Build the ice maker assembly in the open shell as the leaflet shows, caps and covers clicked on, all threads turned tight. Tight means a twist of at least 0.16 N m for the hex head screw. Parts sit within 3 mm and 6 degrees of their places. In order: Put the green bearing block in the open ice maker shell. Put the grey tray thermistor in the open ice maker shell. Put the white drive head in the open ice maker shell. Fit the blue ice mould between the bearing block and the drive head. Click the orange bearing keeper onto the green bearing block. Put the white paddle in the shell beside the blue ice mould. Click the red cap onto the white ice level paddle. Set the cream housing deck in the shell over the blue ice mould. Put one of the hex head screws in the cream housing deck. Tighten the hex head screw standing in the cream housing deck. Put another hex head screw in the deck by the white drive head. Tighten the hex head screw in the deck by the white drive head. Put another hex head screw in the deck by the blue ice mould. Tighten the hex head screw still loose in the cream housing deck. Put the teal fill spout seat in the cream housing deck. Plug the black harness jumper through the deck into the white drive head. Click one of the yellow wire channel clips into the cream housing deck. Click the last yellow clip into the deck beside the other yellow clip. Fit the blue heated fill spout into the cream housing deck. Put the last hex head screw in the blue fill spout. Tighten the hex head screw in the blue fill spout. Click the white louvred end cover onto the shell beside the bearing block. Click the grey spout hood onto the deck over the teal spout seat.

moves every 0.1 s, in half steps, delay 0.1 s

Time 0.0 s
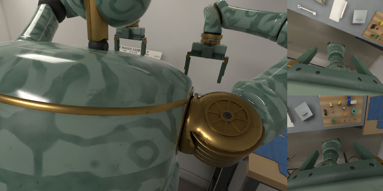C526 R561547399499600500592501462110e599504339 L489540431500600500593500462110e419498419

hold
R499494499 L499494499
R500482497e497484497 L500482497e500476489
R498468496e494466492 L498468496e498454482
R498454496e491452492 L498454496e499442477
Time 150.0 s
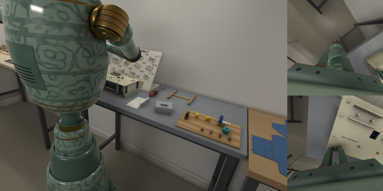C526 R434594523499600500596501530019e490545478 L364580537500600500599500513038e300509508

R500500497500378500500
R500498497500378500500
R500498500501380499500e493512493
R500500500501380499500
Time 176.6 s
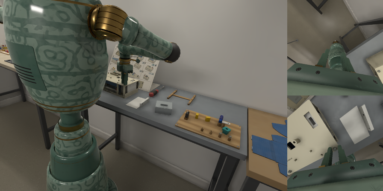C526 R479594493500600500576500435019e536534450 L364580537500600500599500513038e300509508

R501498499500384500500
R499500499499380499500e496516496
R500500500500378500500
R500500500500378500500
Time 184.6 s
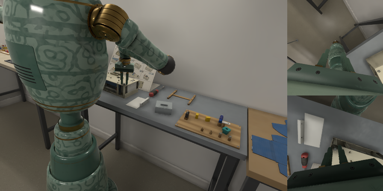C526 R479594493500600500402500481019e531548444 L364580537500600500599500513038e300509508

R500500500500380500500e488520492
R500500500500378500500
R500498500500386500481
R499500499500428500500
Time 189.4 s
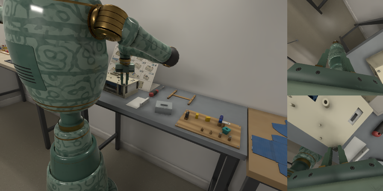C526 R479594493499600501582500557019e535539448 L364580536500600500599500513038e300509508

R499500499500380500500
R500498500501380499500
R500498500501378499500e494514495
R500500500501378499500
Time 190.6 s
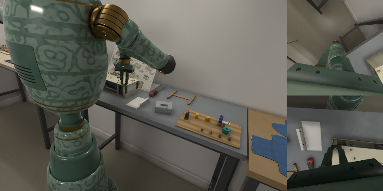C526 R479594493500600500400500503019e532547444 L364580536500600500599500513038e300509508

R500500500500380500500
R500500500500378500500
R500500500500378500500e490518493
R500498500500388500481
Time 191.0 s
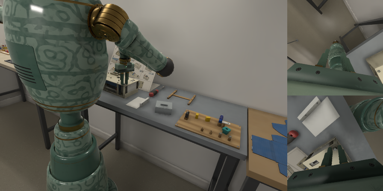C526 R479594493500600500433500425019e530551443 L364580536500600500599500513038e300509508

R499500499500428500500
R500500500501470499500
hold
R500500500500508500500
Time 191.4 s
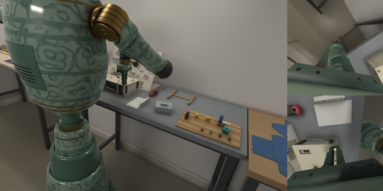C526 R479594493500600500461500408009e529552443 L364580536500600500599500513038e300509508

R500500500500550500500
R500500500501594501500
R500500500501616501500e509488502
R500500500500620500500
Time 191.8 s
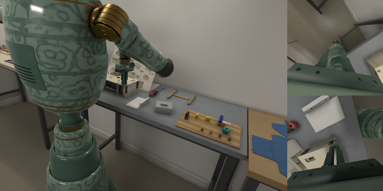C526 R479594493500600501418500442009e530550443 L364580536500600500599500513038e300509508

R501500499499622501500
R501500499500622500500e507488504
R501500499500622500500
R500500500500620500500
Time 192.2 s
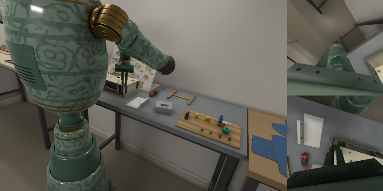C526 R479594493500600501407499536009e532547445 L364580537500600500599500513038e300509508

R500500500500620500500
R501500499500622500500e504488504
R501500499500622500500
R501500499500622500500
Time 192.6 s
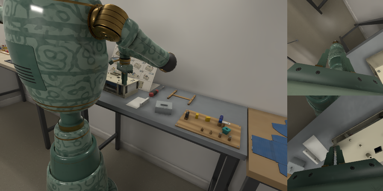C526 R479594493500600501457499590009e533544446 L364580537500600500599500513038e300509508

R501500499500622500500
R501500499500622500500e504490504
R501500499499620501500
R501500499500620500500
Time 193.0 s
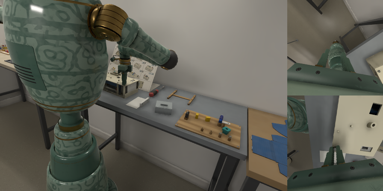C526 R479594493500600500542500591009e534541447 L364580537500600500599500513038e300509508

R501500499500622500500
R501500499500622500500e503490503
R501500499500622500500
R501500499500622500500
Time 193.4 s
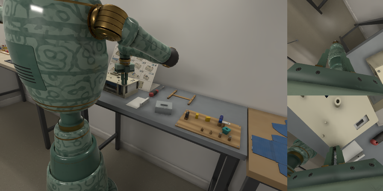C526 R479594493500600501596500526009e535538448 L364580537500600500599500513038e300509508

R501500499500622500500
R501500499500620500500e503492503
R501500499501620501500
R501500499501614501500
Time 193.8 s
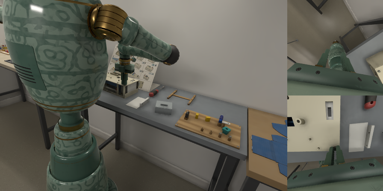C526 R479594493500600501576501435009e536536449 L364580537500600500599500513038e300509508

R501500499500574500500
hold
R501500499500504500500
hold
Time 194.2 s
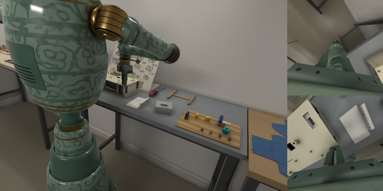C526 R479594493500600501560501420009e536535449 L364580537500600500599500513038e300509508

R501500499500500500510
hold
hold
hold
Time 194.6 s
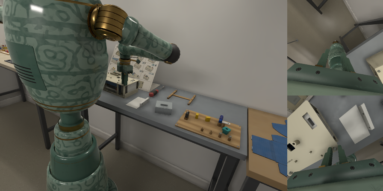C526 R479594493500600501559501420019e536535449 L364580536500600500599500513038e300509508

R500498500500490500500
R500498500500450500500
R500500500500408500500
R499500499500384500500e497516494
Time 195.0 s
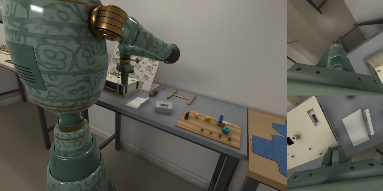C526 R479594493500600501583501444019e536535449 L364580537500600500599500513038e300509508

R499500499500380500500
R500500500500378500500
R500500500501378499500e496512496
R500498500501378499500
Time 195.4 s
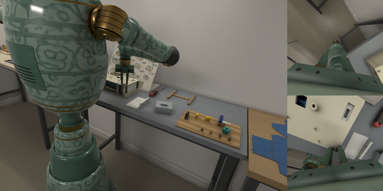C526 R479595493499600500596501527019e536538448 L364580537500600500599500513038e300509508

R500498500500378500500e494516495
R499500499500380500500
R500500500501380499500
R500500500501378499500
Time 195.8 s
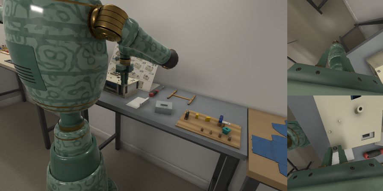C526 R479594493499600501532500595019e535541447 L364580536500600500599500513038e300509508

R500500500500378500500e494516495
R500500500500378500500
R500500497501378499500
R500498497501380499500e493514493
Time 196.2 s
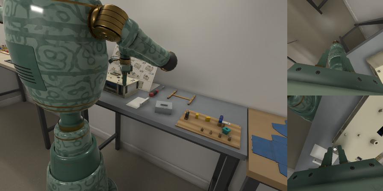C526 R479594493499600501457499590019e534544446 L364580537500600500599500513038e300509508

R500498500500380500500
R500500500500378500500
R500500500501378499500e491516495
R499500499501378499500
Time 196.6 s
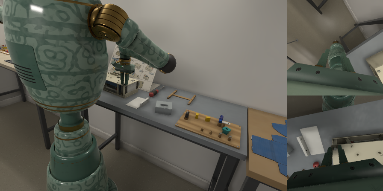C526 R479594493500600501401500514019e532547444 L364580537500600500599500513038e300509508

R499500499500378500500
R500500500500380500500e491518495
R500498500500380500500
R500498500500378500500
